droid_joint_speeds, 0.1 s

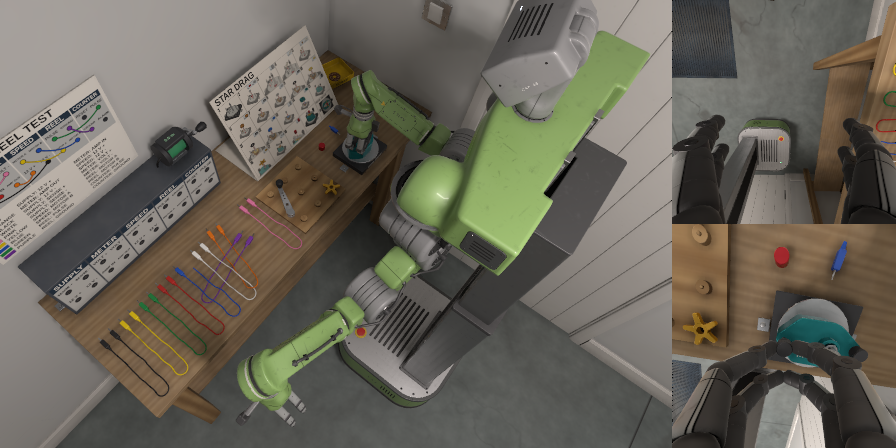R joints -5 -27 70 64 130 135 -147, 446 -164 97, 0 1 -100, 20 -98 -1, 12, tips 18 -13 146, 18 15 146, -18 5 143, -18 -7 143. L joints 80 -21 68 70 112 158 -148, 151 567 152, 1 -1 -100, 100 0 1, 126, tips 18 74 147, 18 -74 147, -18 -74 147, -18 74 147. Torso joints 782. Base. Camera -26 639 1309, 26 -39 -88, -79 -62 4

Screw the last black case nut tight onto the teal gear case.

[-0.01, 0.10, -0.22, 0.01, 0.13, -0.19, 0.14, 1.00, 0.000, 0.000, 0.000, 0.000, 0.000, 0.000, 0.000, 0.000, 0.000, 0.000, 0.000, 0.000, -0.01, 0.00, 0.00, 0.00, -0.01, 0.00, 0.00, 0.00, 0.000, 0.000, 0.000, 0.000, 0.000, 0.000, 0.000, 0.000, 0.000, 0.000, 0.000, 0.000, -0.001, 0.000, 0.000, 0.00]
